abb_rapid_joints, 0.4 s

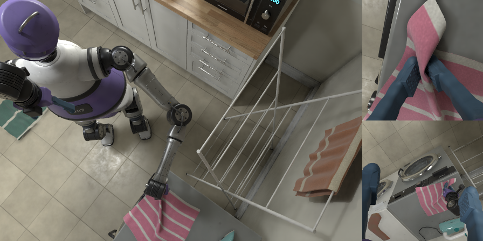R joints 154 -1 -101 70 -26 102 -108, 303 57 1396, 0 0 -100, 0 100 0, 100. L joints 64 38 -71 71 -110 86 -160, 579 307 867, 0 0 -100, 17 98 0, 2. Torso joints 287. Camera 609 413 2104, -28 4 -96, 17 99 -1
T_ROB_R: MoveAbsJ [154.1,-1.2,-101.2,69.7,-25.8,102.3,-108.3], vmax, fine, tool0;
T_ROB_R: g_MoveTo 100.0;
T_ROB_L: MoveAbsJ [63.6,38.4,-70.9,71.2,-110.0,85.5,-159.9], vmax, fine, tool0;
T_ROB_L: g_MoveTo 2.2;
Set_torso [287.1];

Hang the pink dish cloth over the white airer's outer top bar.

T_ROB_L: MoveAbsJ [69.0,40.4,-69.3,75.7,-107.0,92.6,-158.1], vmax, fine, tool0;
T_ROB_L: g_MoveTo 5.1;
